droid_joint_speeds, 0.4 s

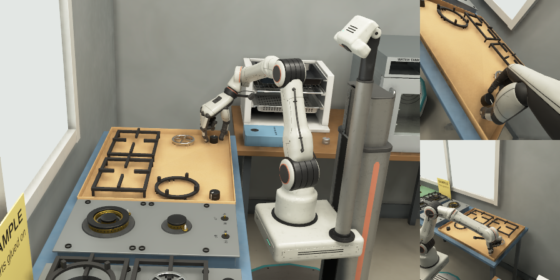R joints 79 17 96 13 89 -134, 283 -471 827, 1 -1 -100, 97 26 1, 29, tips 21 31 177, 22 101 178, 9 62 106, -14 57 94, -30 55 85. Torso joints 289. Base. Camera 693 1607 1676, -17 -91 -38, -98 17 3

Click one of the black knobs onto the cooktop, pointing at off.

[0.00, 0.00, 0.00, 0.00, 0.00, 0.00, 0.85, 0.000, 0.015, 0.000, 0.000, -0.014, 0.000, 0.000, 0.000, 0.000, 0.000, 0.000, 0.000, 0.000, 0.000, 0.000, 0.000, 0.000, 0.000, 0.000]
